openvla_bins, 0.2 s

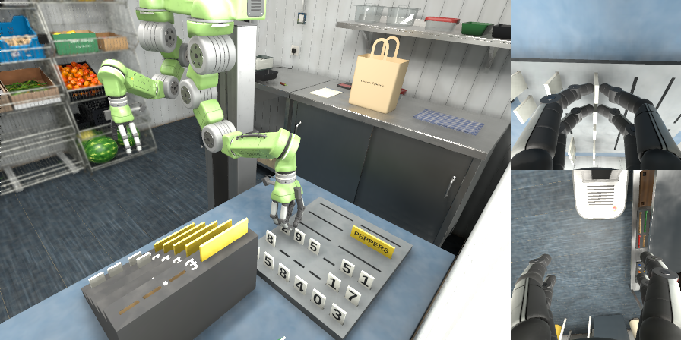R -482 -102 1125, -4 85 52, 63 42 -65, 126, tips 18 -74 147, 18 74 147, -18 74 147, -18 -74 147. L 101 162 917, 9 91 41, 71 -35 62, 7, tips 19 12 145, 18 -10 145, -18 -10 145, -18 10 145. Base. Camera 678, 4 -85 -52

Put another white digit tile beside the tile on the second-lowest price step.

128 128 128 128 128 128 255 128 128 128 128 128 128 128 128 128 128 128 128 128 128 128 128 128 128 21 128 131 130 128 123 131 128 123 131 128 134 131 128 128 128
